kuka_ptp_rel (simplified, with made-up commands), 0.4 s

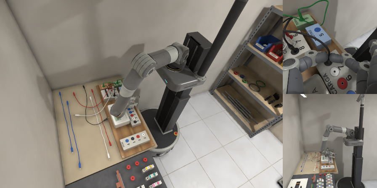R joints -26 69 -11 101 -45 72 -126, 395 -58 934, -48 -69 -54, -82 57 -1, 1, tips 0 -16 158, 30 101 174, 0 9 156, -30 101 174. Torso joints 968. Base. Camera 702 679 1952, -34 -55 -76, -91 40 11

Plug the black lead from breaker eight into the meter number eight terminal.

PTP_REL {A1 -0.73, A2 -2.28, A3 -0.72, A4 2.21, A5 0.46, A6 -0.19, A7 -0.41}
GRIP(18.2)
SET_thumb({thumb_x 0.0, thumb_y -16.0, thumb_z 4.8})
SET_index({index_x 0.0, index_y 18.5, index_z -12.6})
SET_middle({middle_x 0.0, middle_y 23.0, middle_z 7.2})
SET_ring({ring_x 0.0, ring_y 21.8, ring_z -14.7})
